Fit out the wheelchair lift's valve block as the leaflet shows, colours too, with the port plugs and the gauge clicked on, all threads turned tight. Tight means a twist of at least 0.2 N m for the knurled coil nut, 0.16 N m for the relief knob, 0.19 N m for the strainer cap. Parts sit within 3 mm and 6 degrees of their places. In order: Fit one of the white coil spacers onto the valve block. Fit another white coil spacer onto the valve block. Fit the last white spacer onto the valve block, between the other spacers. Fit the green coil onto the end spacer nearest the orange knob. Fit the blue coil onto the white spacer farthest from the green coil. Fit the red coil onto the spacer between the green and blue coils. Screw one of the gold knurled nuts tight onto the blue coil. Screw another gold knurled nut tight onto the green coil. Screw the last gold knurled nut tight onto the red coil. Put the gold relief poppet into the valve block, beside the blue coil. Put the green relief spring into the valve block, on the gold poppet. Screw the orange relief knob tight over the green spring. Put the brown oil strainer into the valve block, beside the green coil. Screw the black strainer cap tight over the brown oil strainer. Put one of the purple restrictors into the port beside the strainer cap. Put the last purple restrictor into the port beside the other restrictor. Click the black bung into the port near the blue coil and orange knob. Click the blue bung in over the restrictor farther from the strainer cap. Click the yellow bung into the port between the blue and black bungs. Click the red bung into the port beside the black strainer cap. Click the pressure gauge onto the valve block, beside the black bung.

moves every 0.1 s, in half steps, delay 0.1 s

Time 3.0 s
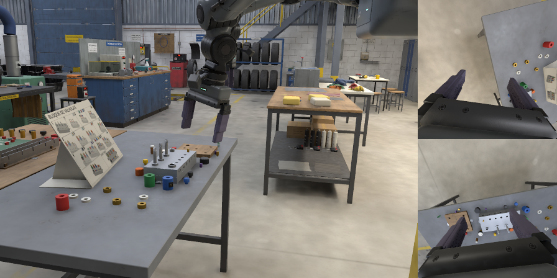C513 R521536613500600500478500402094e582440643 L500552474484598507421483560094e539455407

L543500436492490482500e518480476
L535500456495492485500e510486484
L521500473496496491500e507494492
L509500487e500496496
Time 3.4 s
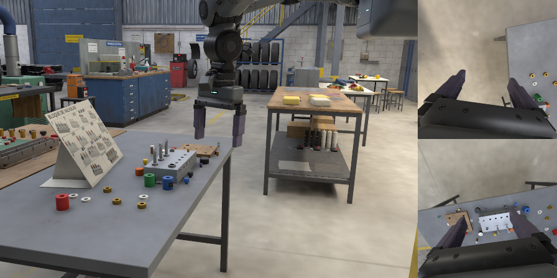C513 R521536613500600500478500402094e582440643 L510552459498600501416498554094e544450401

L503500497499500498500
hold
hold
L500500500
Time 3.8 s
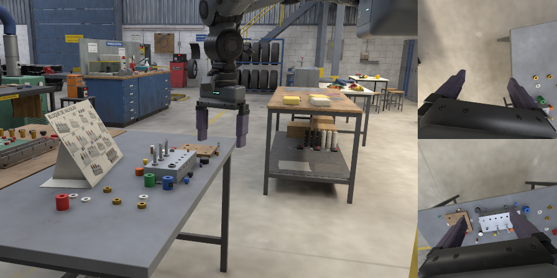C513 R521536613500600500478500402094e582440643 L511552457500600500416500554094e544450401

B500500498
B501501492
B502502482
B503502473
B504503464
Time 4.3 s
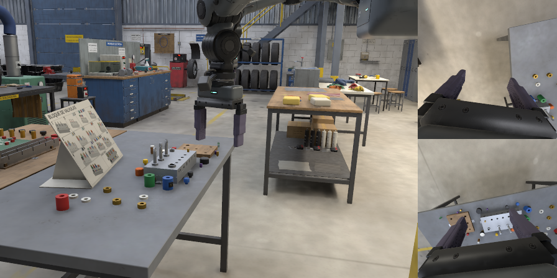C513 R523536616500600500476500403094e585440644 L509552460500600500417500556094e541450403

B505504456
B505504448
B506504441
B507505435
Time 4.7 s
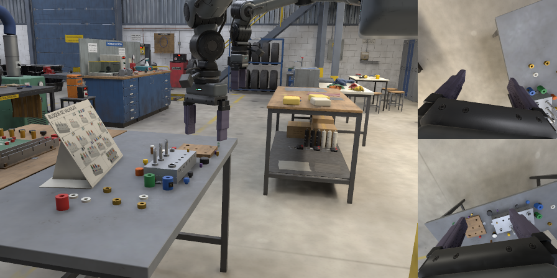C513 R535536628500600500463500407094e600440648 L500552475500600500425500567094e525450415

B508506430
B508506426
B508506423
B508506421
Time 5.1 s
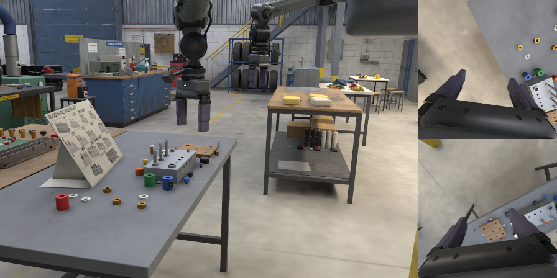C513 R557536645500600500444500417094e625440650 L491552502500600500441500581094e502450438

B509506420
B509506421
B509506422
B508506424
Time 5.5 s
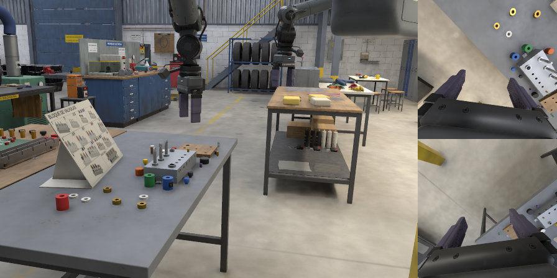C513 R587536657500600500426500433094e654440646 L488552535500600500463500593094e483450470

B507506427
B507506431
B507505437
B506504444
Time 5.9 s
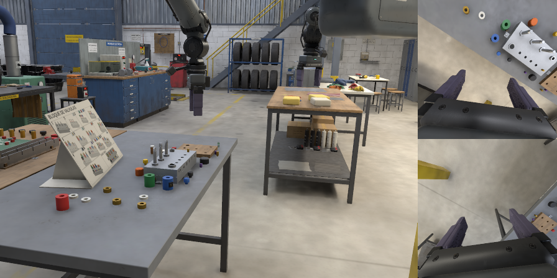C513 R616536662500600500413500451094e679440636 L493552565500600500484500599094e473450503

B505504451
B504504458
B504503467
B503502476
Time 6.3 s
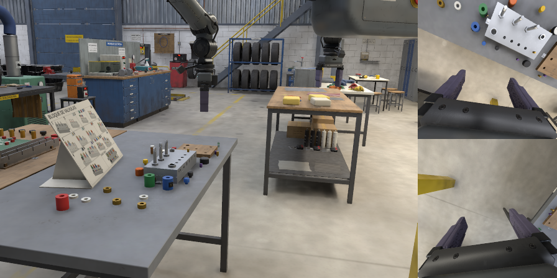C513 R636536661500600500406500466094e694440626 L499552585500600500500500600094e470450527

B502501485
hold
hold
hold
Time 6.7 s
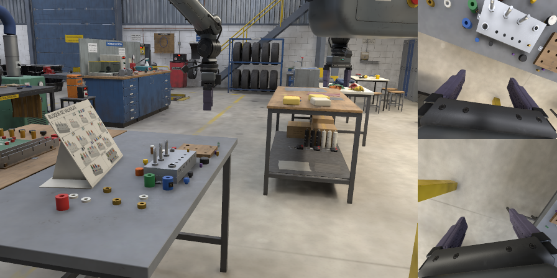C513 R643536661500600500405500470094e699440622 L502552591500600500505500600094e470450534

hold
hold
R500504500 L500504500
R500512500e500512500 L500512500e500512500
R500524500e500526500 L500524500e500526500
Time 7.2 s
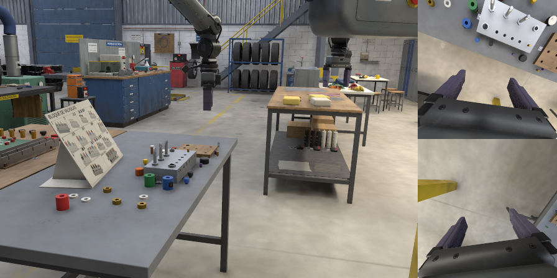C513 R642536661500600500405500470094e699440622 L502552591500600500505500600094e470450534

R500538500e500538500 L500538500e500536500
R500548500e500544500 L500548500e501544502
R500552500e500548500 L500552500e501548502
R500550500e500548500 L500550500e500548500
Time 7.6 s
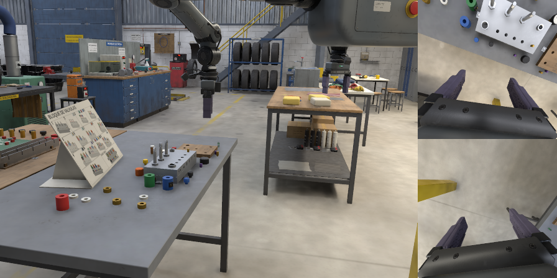C513 R642544661500600500405500470094e698448622 L502560591500600500505500600094e470457535

R500546500e500546500 L500546500e500546500
R500542500e500544500 L500542500e500544500
R500540500e500542500 L500540500e500542500
R500540500e500540500 L500540500e500540500
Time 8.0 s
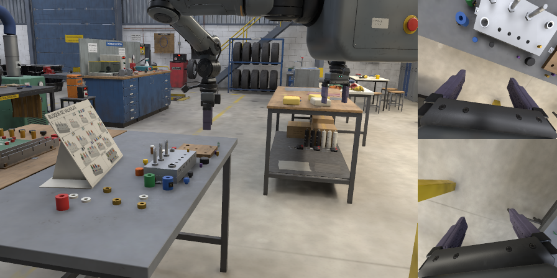C513 R642555661500600500405500470094e698458622 L502571591500600500505500600094e470468535

R500540500e500540500 L500540500e500540500
R500540500e500540500 L500540500e500540500
R500538500e500538500 L500538500e500540500
R500536500e500536500 L500536500e500538500
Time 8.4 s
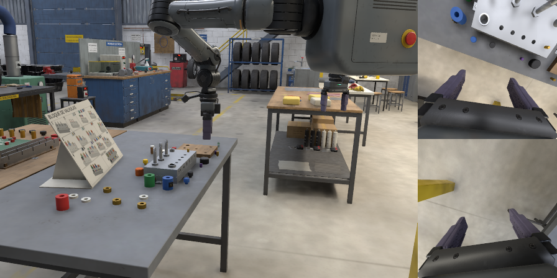C513 R642564661500600500405500470094e698467622 L502580591500600500505500600094e470476535

R500536500e500536500 L500536500e500534500
R500532500e502534499 L500532500e500534500
R500522500e503528497 L500522500e498530496
R500510500e504518498 L500510500e497516497
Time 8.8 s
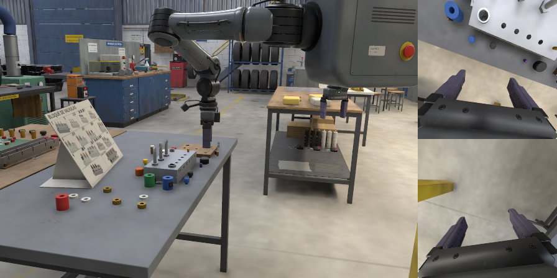C513 R642572661500600500405500470094e698475622 L502588591500600500505500600094e470484535

Re500506500
hold
hold
hold
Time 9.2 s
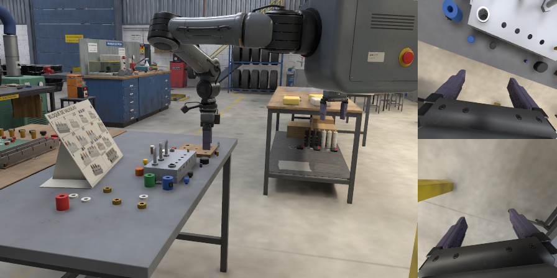C513 R642573661500600500405500470094e699477622 L502589591500600500505500600094e470486534

L473506484500500500460
L442510465499498503460
L415516444500498504460
L397518433500498504500
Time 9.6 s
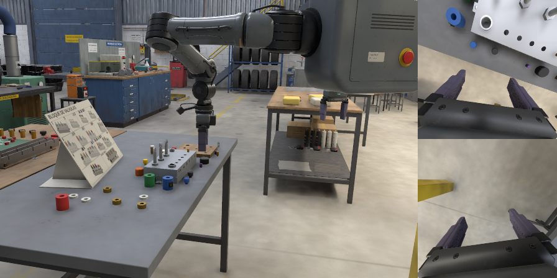C513 R643573661500600500405500470094e699477622 L496590587499600500504500600094e468487529

L388520428500496504460
L388520428501496506473
L389520430501498506500
L389520430501498506500
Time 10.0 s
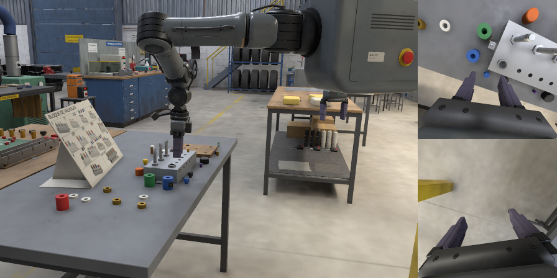C513 R642573661500600500405500470094e699477622 L472594573496600500502500600044e466489509

L389518430501496506500
L388518428501496506500
L389520430501498506500
L389520430501498506500
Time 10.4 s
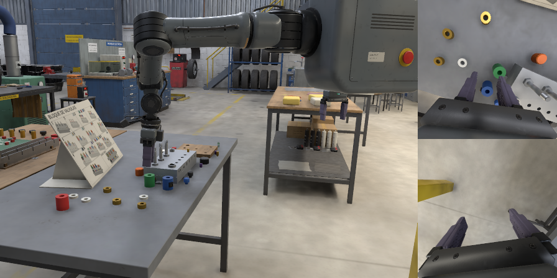C513 R642573661500600500405500470094e699477622 L447598557492600500500500600044e466490496

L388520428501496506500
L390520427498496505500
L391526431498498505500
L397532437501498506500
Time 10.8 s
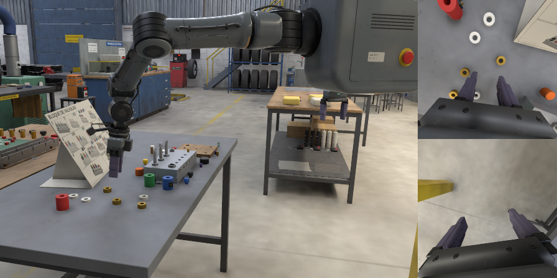C513 R642573661500600500405500470094e699477622 L422603541488599499498501600044e467491493

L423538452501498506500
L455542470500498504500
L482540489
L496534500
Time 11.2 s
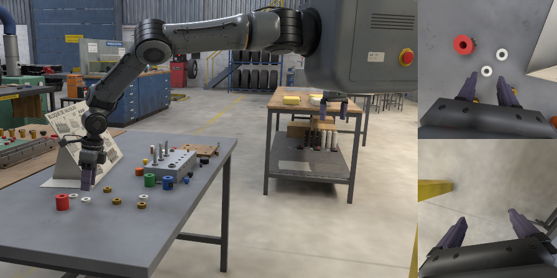C513 R642573661500600500405500470094e699477622 L406610531485599499496500600044e466496500

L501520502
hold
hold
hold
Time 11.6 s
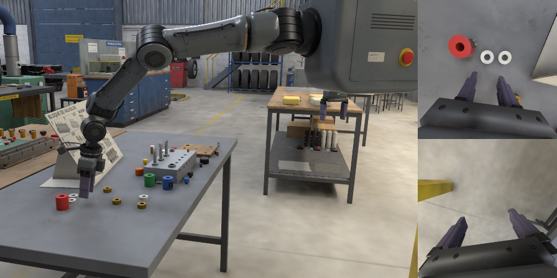C513 R642573661500600500405500470094e699477622 L404616530484599499496500600044e466498503

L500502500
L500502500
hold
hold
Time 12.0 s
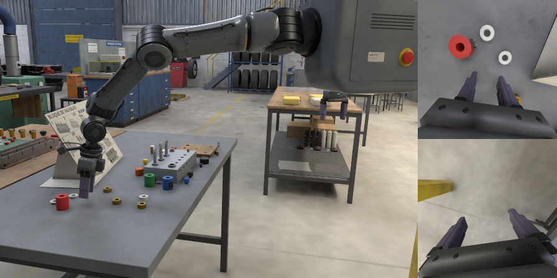C513 R642573661500600500405500470094e699477622 L404616530484599499496500600044e466498503

L494474501501512506500
L483452497500526515500
L452448487503546525500
L426460483507564534500
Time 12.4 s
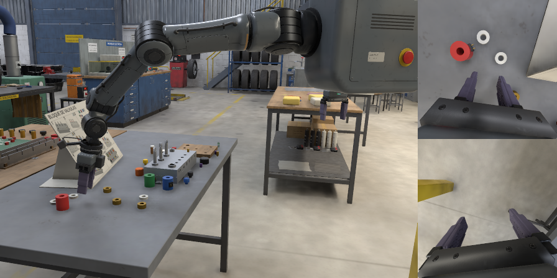C513 R642573661500600500405500470094e699477622 L403610530479598501506500600044e466495497

R500500500 L415478482512566536500
L415496482515564533500
L431510488515554528500
L458524495514540520500
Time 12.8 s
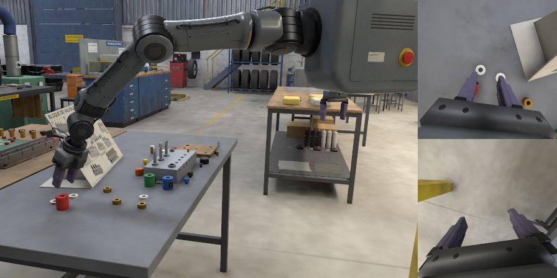C513 R642573661500600500405500470094e699477622 L385605526461589523551500586044e467494490

L485534500509524511500
L499536503504512505500
L503528501
hold
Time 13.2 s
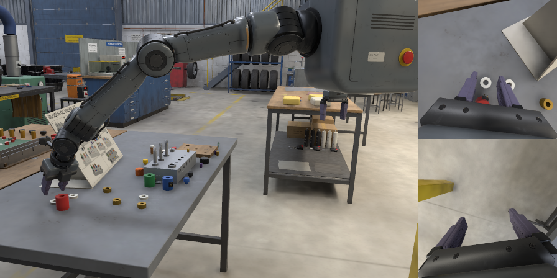C513 R642573661500600500405500470094e699477622 L380611526459583537568501574044e468504496

hold
L500502500
hold
hold
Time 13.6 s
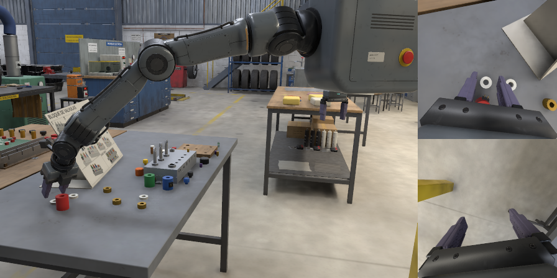C513 R642573661500600500405500470094e699477622 L380613526458583538568501574044e468506497

hold
L496504502
L495510504
L497524503
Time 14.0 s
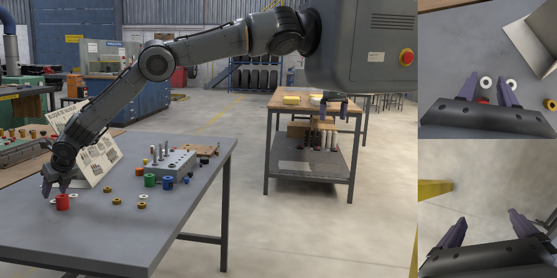C513 R642573661500600500405500470094e699477622 L379613526458583538568500574044e469507498

L499532503
L502526499
hold
hold
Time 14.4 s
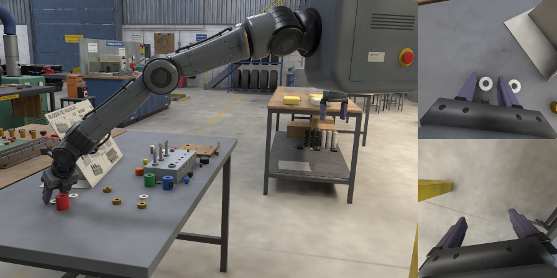C513 R643573661500600500405500470094e699477622 L379619527459583538568500573044e471516501

hold
hold
L501502502500500500479
L500500500
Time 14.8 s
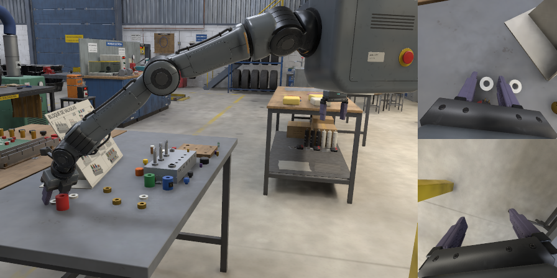C513 R642573661500600500405500470094e699477622 L379619526459583538568500574044e471516501

hold
hold
hold
hold
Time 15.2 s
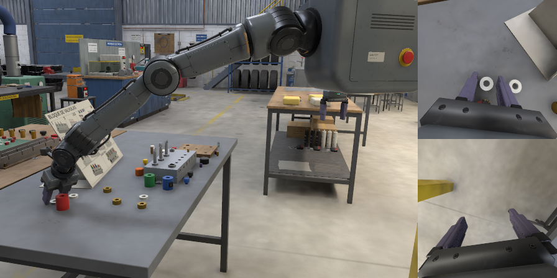C513 R642573661500600500405500470094e699477622 L379619526459583538568500574035e471516500

hold
hold
L501496502500500500494
L505480506
L516462515e481418467
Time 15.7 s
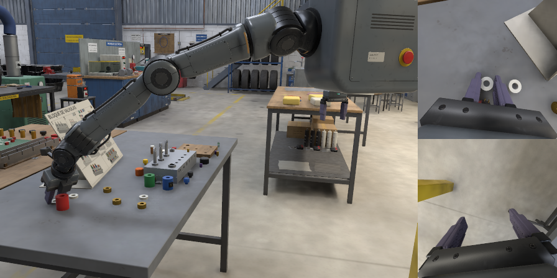C513 R642573661500600500405500470094e699477622 L379619527458583538568500574028e471516500

L536454532499498498500e485404448
L559452552
L575454567
L583454576
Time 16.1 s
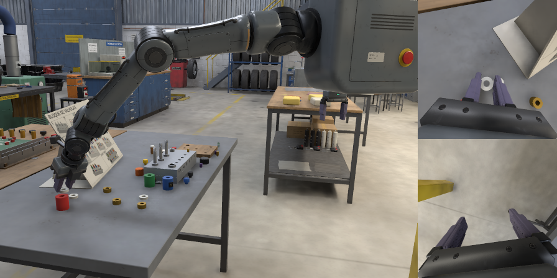C513 R642573661500600500405500470094e699477622 L387609533458583537567501574028e468497491

L587452579
L588454581
L588456581
L589456580
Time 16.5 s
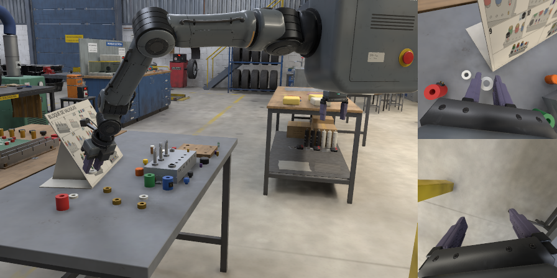C513 R642573661500600500405500470094e699477622 L406599550458583537567501574028e470489481

L588456581
L588456581
L588456581
L588458581
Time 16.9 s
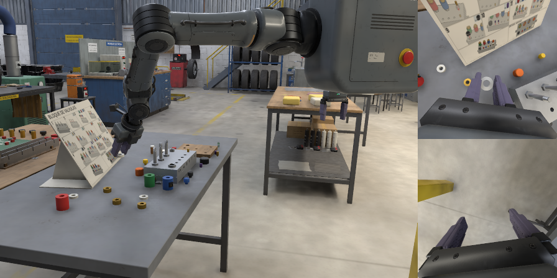C513 R642573661500600500405500470094e699477622 L426589567458583537567500574028e470488481

L586464577500502500500
L583470576
L565488560
L542512538
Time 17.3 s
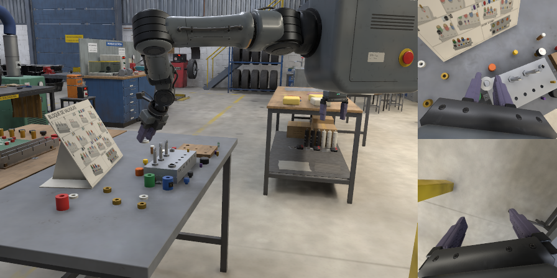C513 R642573661500600500405500470094e699477622 L445580584459583538568500573028e467490489

L521526517
L507530506
L501522502
L500510500
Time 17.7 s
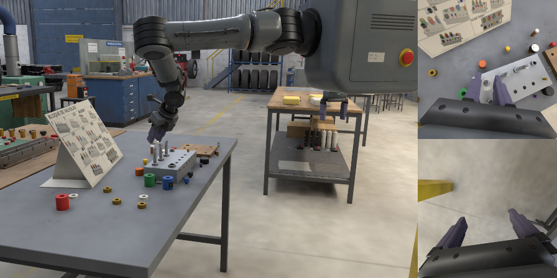C513 R642573661500600500405500470094e699477622 L451584590459583538568500574028e466493496

L499504498
hold
hold
hold
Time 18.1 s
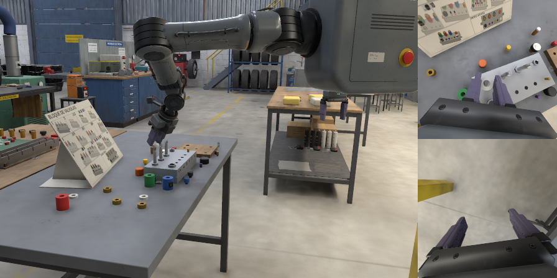C513 R642573661500600500405500470094e699477622 L451586590459583538568500574028e466493496

L498500501
L496502502
L496504502
L498504501
L500508500
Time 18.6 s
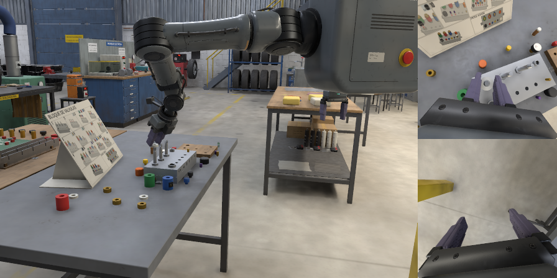C513 R642573661500600500405500470094e699477622 L450587590459583538568500574028e466493497

L500514500
L500524500
L500532500
L502540499
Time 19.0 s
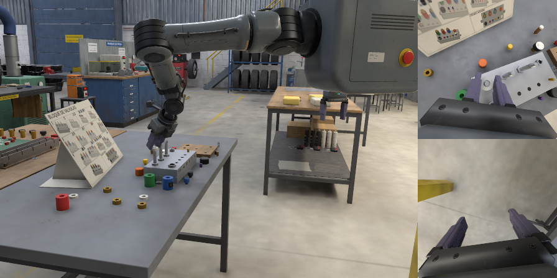C513 R642573661500600500405500470094e699477622 L450591590459583538568500574028e466494498

L499544498
L499544498
L499538498e499508518
L499530498
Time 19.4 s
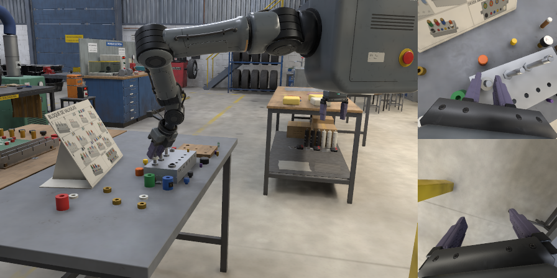C513 R642573661500600500405500470094e699477622 L450600590459583538568500574028e466498501

L499518498
L499508498
hold
L499502498
hold
L499502498500498500516
hold
